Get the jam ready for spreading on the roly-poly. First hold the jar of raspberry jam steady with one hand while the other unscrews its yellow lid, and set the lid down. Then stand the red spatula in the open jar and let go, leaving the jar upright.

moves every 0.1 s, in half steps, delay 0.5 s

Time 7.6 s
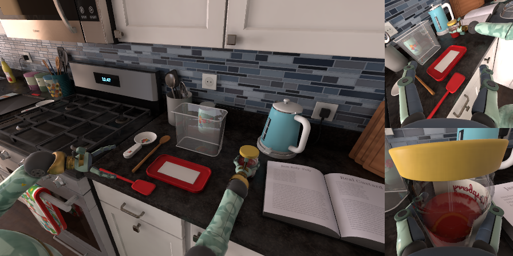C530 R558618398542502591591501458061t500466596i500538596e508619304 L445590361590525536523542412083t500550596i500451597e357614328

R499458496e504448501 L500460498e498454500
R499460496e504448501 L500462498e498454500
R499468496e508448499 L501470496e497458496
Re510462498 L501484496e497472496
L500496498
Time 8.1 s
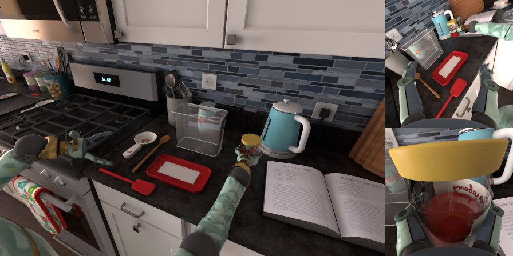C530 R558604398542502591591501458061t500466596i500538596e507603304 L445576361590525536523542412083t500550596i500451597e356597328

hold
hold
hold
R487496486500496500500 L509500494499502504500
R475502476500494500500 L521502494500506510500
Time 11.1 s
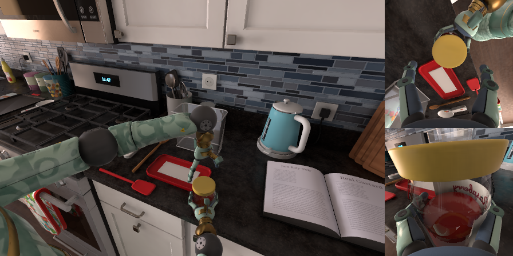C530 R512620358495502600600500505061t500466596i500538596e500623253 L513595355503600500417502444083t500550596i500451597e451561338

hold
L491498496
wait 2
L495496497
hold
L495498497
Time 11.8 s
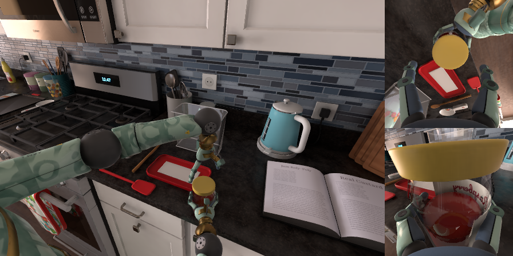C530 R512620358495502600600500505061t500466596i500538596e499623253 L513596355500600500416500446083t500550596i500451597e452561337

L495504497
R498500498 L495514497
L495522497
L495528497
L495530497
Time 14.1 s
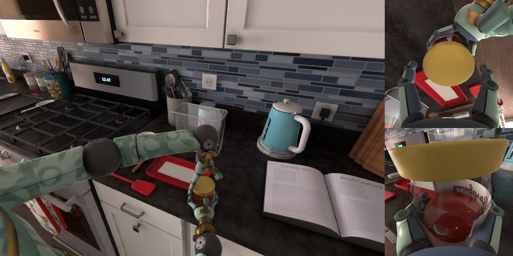C530 R512621358495502600600500505061t500466596i500538596e500623253 L513608354500600500416500446083t500550596i500451597e451567336

Lt500492499i500510499
Lt500494501i500511501
Lt500480501i500535495
Lt500464495i500552480
Lt500459491i500554474
Lt500458489i500554471
L496498499500496500500t500457486
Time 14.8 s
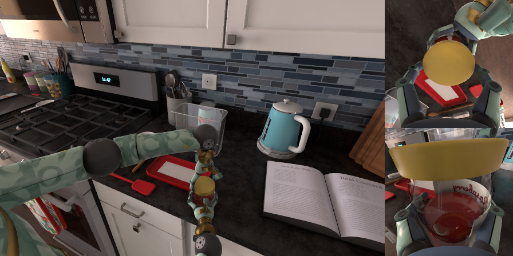C530 R512621358495502600600500505061t500466596i500538596e500623253 L512608355500600500416500446065t500539596i500462597e451567337

L496498499500478500500i500554470
L495498497500456500500t500458487
L495498497500430500500
L496496499500408500500
R500498498500506500500 L496498499500398500500e503506493
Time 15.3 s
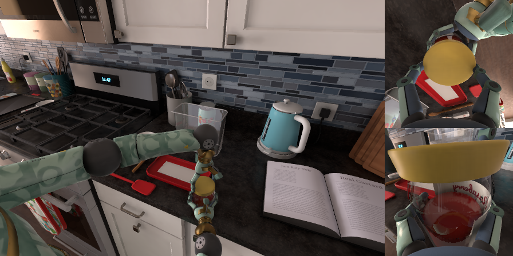C530 R512621358495502600600500505061t500466596i500538596e500623253 L512608355500600500416500446062t500538597i500465597e451567336

R500498498 L496498499500394500500
L493496497500396500500
L493496497502398500500
L496498499502398500500
L496498499500398500500
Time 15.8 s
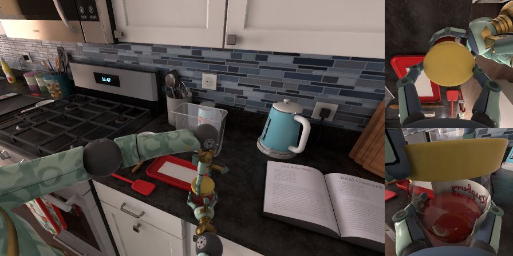C530 R511621358494502600600500506060t500466595i500537596e500623253 L513608355499600500469499405062t500537597i500464597e452567336

L495498497500398500500e501508492
L495498497500398500500
L495498497500400500500
L495498497502400500500
R496498499500498500500 L495496497502400500500
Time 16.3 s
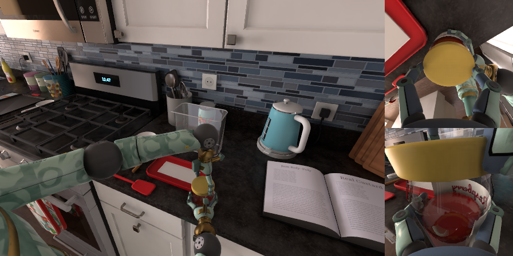C530 R512621358496502600600500504061t500466595i500537596e498623253 L512608355500600500553500415062t500537597i500464597e452568336

L495496497500406500500
R498498500 L495492497500442500500
L495484497500480500500
L496482499
R498498498 L496484499
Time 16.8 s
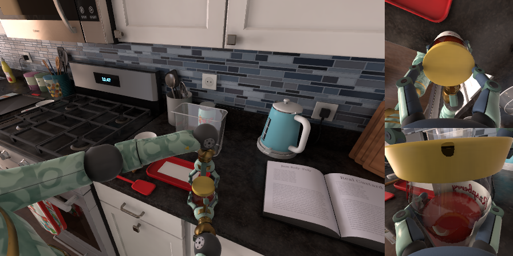C530 R512621358496502600600500504061t500466595i500537596e499623253 L512607355500600500600500505062t500536597i500464597e452570335

L495488497
hold
hold
hold
Rt500519499i500466495 L486496503500502498500
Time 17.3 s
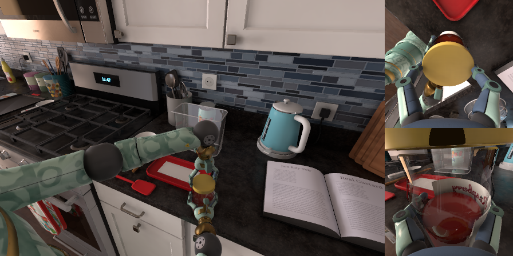C530 R512621358495502600600500505061t500466595i500537596e500623253 L512605355500600500595500531062t500536597i500463597e452569335

Rt500499500i500500501 L473494507500506498500
Rt500498500i500502500 L454494513500512500500e460508538
Rt500497500i500503500 L438492518500516500500e441510546
Rt500492501i500508500 L429490521500518500500e432504547
Rt500487501i500511500 L425494524500520500500e425496545
Rt500490501i500509500 L427508524500520500500e428496538
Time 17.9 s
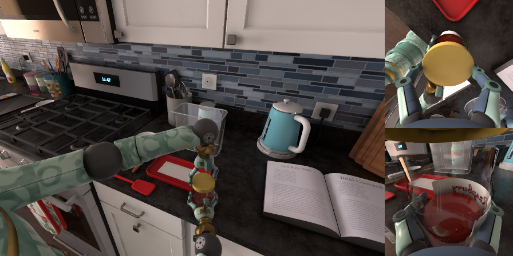C530 R512621358495502600600500505061t500466595i500537596e499623253 L512604355500600500595500530062t500536597i500463597e451569336

R497500496i500503501 L435530520500520500500
R497498484 L457556512500516500500
R498496468i500496502 L479574506500510500500
R503492449 L490580502500508500500
R504488434 L494580501500506500500
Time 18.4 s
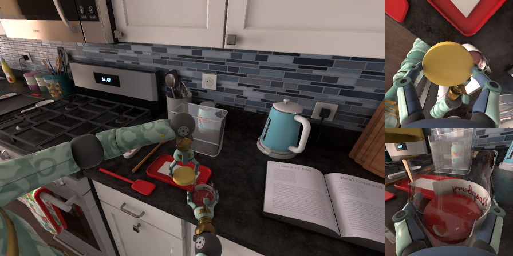C530 R512620358496502600600500504082t500455596i500548596e499623253 L496602361500600500599500515062t500536597i500463597e434570349

R507484429498500500500 L496566499500504500500
R513478428492502499500 L496550499
R525464426482504499500 L498534500
R535452426471508499500 L498522498
R540448430467510498500 L498510498
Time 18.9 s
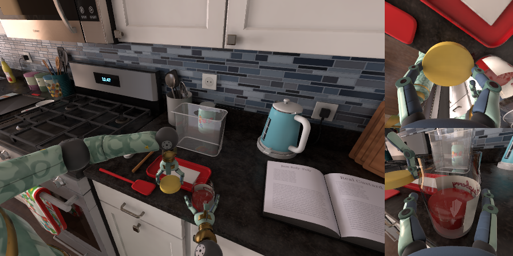C530 R512620351495502600600500505083t500450596i500550597e500622246 L486618365500600500600500502062t500536597i500463597e424578351

R537450436469510500500
R528462452478506500500
R517476470486504499500 L498498498
R506488487492502499500
hold
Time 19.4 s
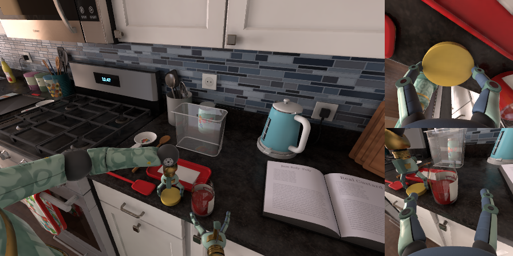C530 R519611329500519598600500500083t500450596i500549597e498618229 L485632365500600499600500500062t500536597i500463597e424583349

hold
Lt500461488i500556470
R498498498
hold
L500498500
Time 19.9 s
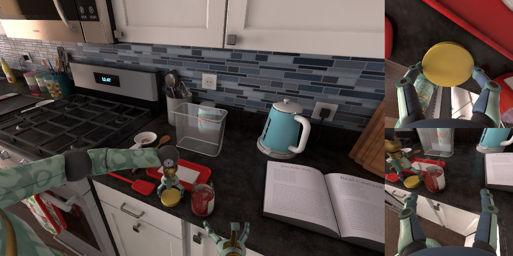C530 R524604320504534594600500496083t500450596i500549597e502615226 L486632365500600500600500500062t500536597i500463597e424584349

hold
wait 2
Lt500465491i500554477
Lt500474497i500543490
Lt500491503i500519503
Lt500508501i500496502
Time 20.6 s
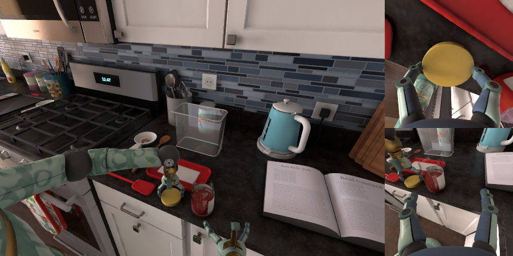C530 R524604320504535594600500496083t500450596i500549597e502615226 L486632365500600500600500500062t500536597i500463597e425583349

Lt500510500i500488499
Lt500510499i500488498
hold
Lt500503499
hold
L498490498t500492499i500510497
L498476498t500488496i500512496
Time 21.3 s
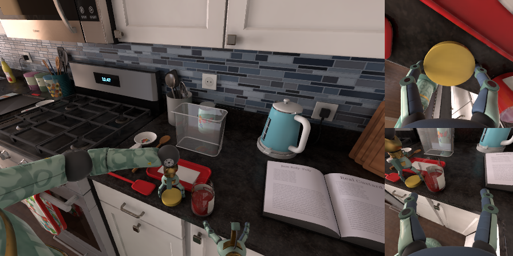C530 R524604320504535594600500496083t500450596i500549597e502615226 L486632365500600500600500500077t500545598i500457598e425583349

L490456502500496498500t500489494i500511493
L477436506497486496500t500490491i500512489
L452426517493470495500t500487491i500511491
L424430528486452492500t500489493i500510494
L401448537484438489500t500492496i500510498
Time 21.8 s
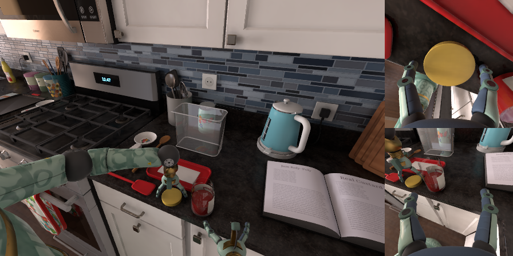C530 R524604320504534594600500496083t500450596i500549597e502615226 L486631365500600500600500500077t500545597i500457597e425582349

L390474541482428489500t500491499i500507500
L388500541482426489500i500505500
L394526540484430489500t500495499i500503499
L405538536484436489500t500491496i500512494
L420540531486446490500t500499500i500502500
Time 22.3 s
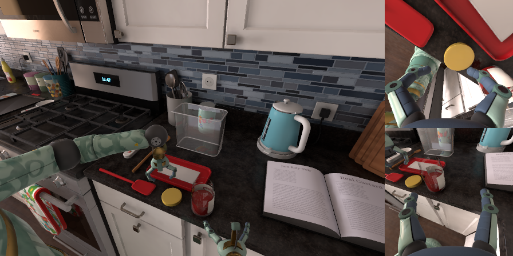C530 R524604320504534594600500496083t500450596i500549597e502615226 L476615369504600494597497523042t500527586i500474585e414578354

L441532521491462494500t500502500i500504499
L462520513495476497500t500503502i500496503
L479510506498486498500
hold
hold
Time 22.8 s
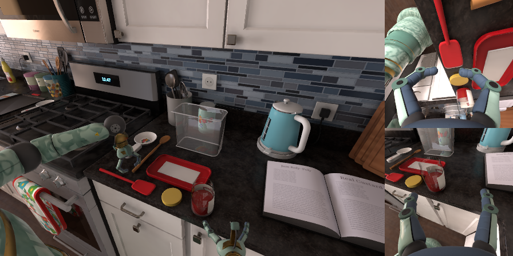C530 R524604320504535594600500496083t500450596i500549597e502615226 L448617381522597486562497579022t500517583i500483584e386581352

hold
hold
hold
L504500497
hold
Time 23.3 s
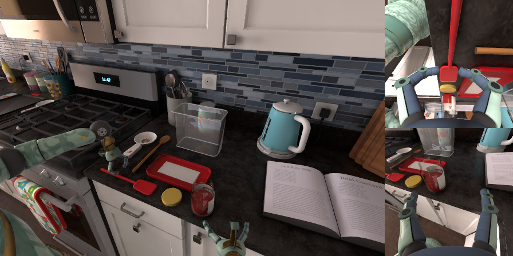C530 R524604320504535594600500496083t500450596i500549597e502615226 L438622385528595487542500591023t500517584i500483585e379582349

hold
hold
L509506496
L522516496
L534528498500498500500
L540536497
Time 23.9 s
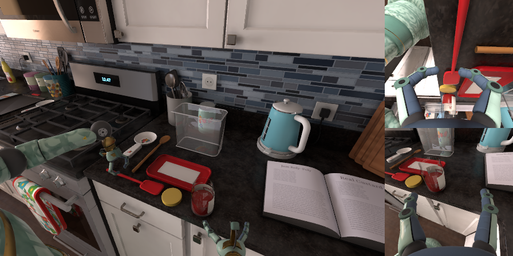C530 R524604320504535594600500496083t500450596i500549597e502615226 L439623385528595487543500590024t500517584i500483585e379582349

L530538496
L516534497
L506528497
L500520498
L498510498
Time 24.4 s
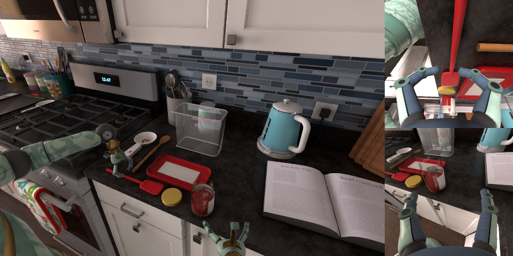C530 R524604320504535594600500496083t500450596i500549597e502615226 L443626385528595487542500591024t500517584i500483585e383584349

hold
hold
Lt500494500i500505500
hold
hold
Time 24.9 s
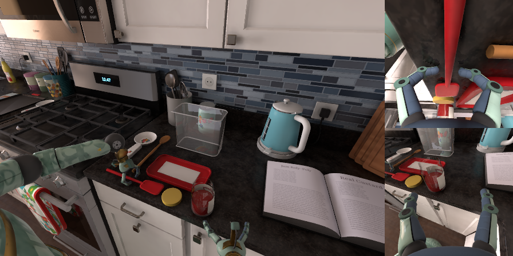C530 R524604320504535594600500496083t500450596i500549597e502615226 L448635384528595487542500591024t500517584i500483585e388588349

Li500504501
Li500504501
Lt500498501i500504501
Lt500497501i500504501
Lt500497501i500505501
Lt500499500i500503500
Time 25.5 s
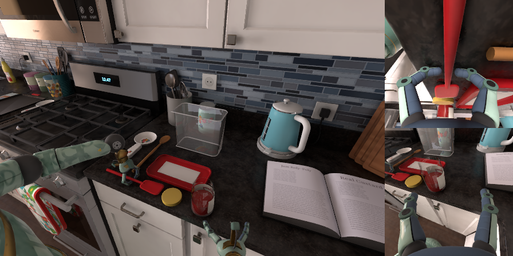C530 R524604320504535594600500496083t500450596i500549597e502615226 L448635384528595487542500591015t500512584i500487584e388588349

Lt500498498i500506497
Lt500494496i500511493
Lt500492494i500514490
L500500498
Lt500491495i500514492
L500498498
L500492498
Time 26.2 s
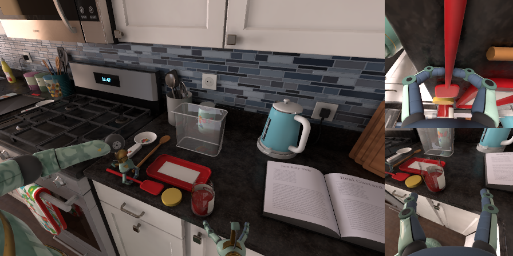C530 R524604320504535594600500496083t500450596i500549597e502615226 L448635384528595487542500591007t500509583i500492584e388588349

L500482498
L500462498t500494497i500510494
L500448498t500497498i500506496
L498450498
L498460498
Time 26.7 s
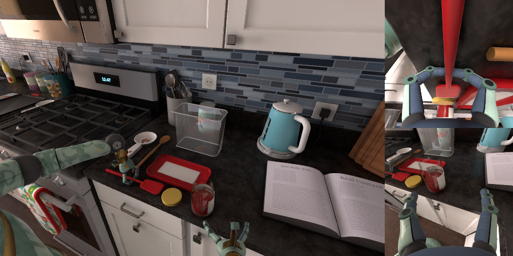C530 R524604320504535594600500496083t500450596i500549597e502615226 L448635384528595487542500591006t500509583i500492584e388588349

L499476496t500495497i500508495
Lt500494496i500510494
Lt500493496i500511493
Lt500492495i500512492
Lt500491494i500513490
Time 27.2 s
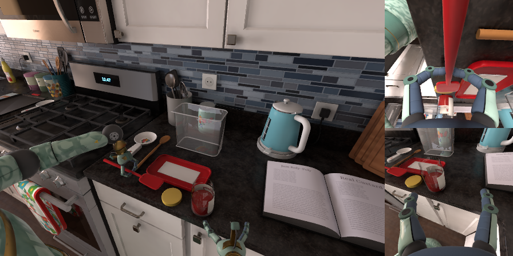C530 R524604320504535594600500496083t500450596i500549597e502615226 L448625384528595487542500591007t500509584i500492584e386585350

Li500514490
L498498498t500490494i500515490
hold
hold
hold
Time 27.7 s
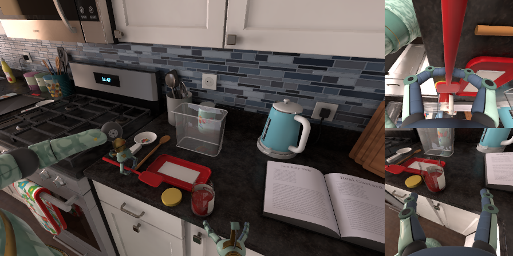C530 R524604320504535594600500496083t500450596i500549597e502615226 L448623384528595487542500591006t500509584i500492584e386584351

L506484501507506503500
L517464505518512507500
L534440506531522513500
L548418505540530517500t500492495i500514490
L554408504544534520500t500495497i500510494
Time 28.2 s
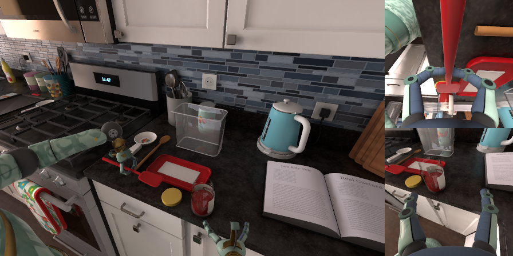C530 R524604320504535594600500496083t500450596i500549597e502615226 L448623384528595487542500591006t500509584i500492585e386584351

L559404499546534520500t500496497i500509494
L562410493546534520500t500494496i500510493
L563416486546534520500t500493496i500512492
L567426479546534520500t500492495i500513491
L570436473546534520500t500491494i500514490
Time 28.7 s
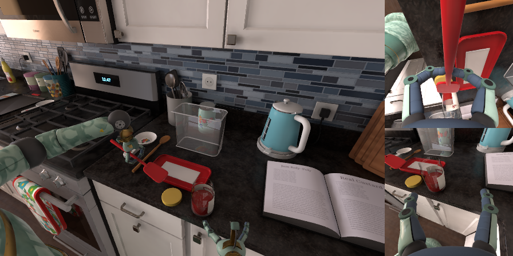C530 R524604320504535594600500496083t500450596i500549597e502615226 L458606387516598512563481576006t500509584i500492585e395575355

L571446466546534520500i500515488
L572454462546534520500
L573462456546536520500t500493496i500512492
L572472452546536520500t500496498i500508496e562458482
L571480446546534520500e564450474
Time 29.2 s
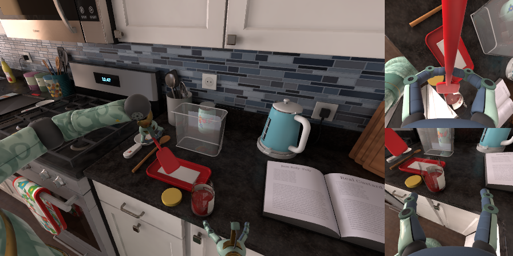C530 R524604320504535594600500496083t500450596i500549597e502615226 L474586384509588547585469543006t500509584i500492585e408564357

L571486442544534520500i500508495e564460470
L568492439544534520500e562462464
L562496440544532518500e563464458
L548500450535526514500
L530500466522518510500
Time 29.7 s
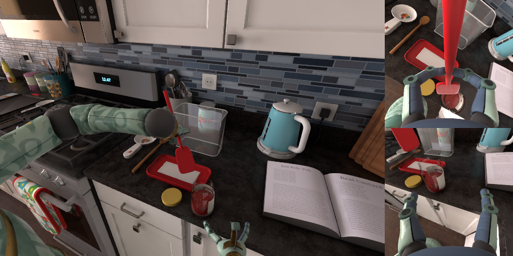C530 R524604320504535594600500496083t500450596i500549597e502615226 L495575373516561577597477498006t500509584i500492585e425553354

L513500481511510506500
hold
hold
hold
hold
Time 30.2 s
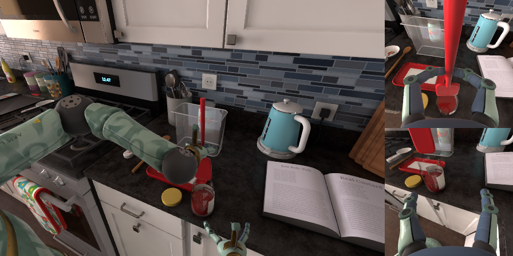C530 R524604320504534594600500496083t500450596i500549597e502615226 L512573358532532589594500466006t500509584i500492585e441544344

hold
L494496501
hold
hold
hold
L494510501496500499500
